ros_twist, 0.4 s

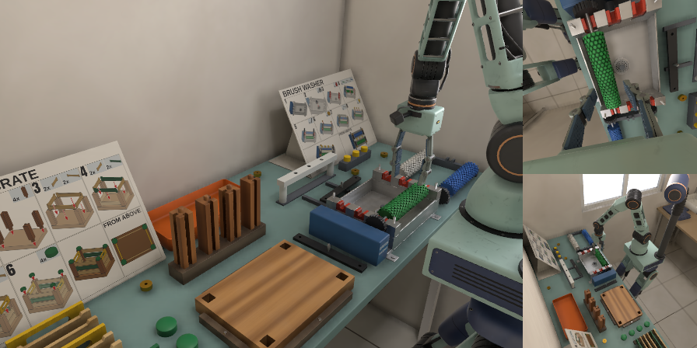R 294 -187 147, 1 -1 -100, 100 0 1, 61. Base. Camera -110 820 654, 61 -66 -45, -73 -68 0

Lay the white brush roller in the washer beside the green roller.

twist: {linear: {x: 0.095, y: -0.258, z: 0.004}, angular: {x: 0.00, y: 0.00, z: 0.00}}
gripper: {position: 0.061}
cmd_vel: {linear: {x: 0.000, y: 0.000}, angular: {z: 0.000}}
